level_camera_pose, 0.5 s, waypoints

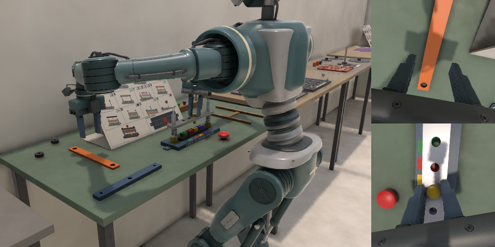R 33 401 1281, -10 97 -23, -91 0 41, 23. L -324 404 1078, 0 100 -1, 64 0 77, 50. Base. Camera 502, 0 33 94, 100 0 0
R508600570490597477409500541023 L419601520500600499564500577050 B500500500

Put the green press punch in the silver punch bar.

R508595573491597478408500540035
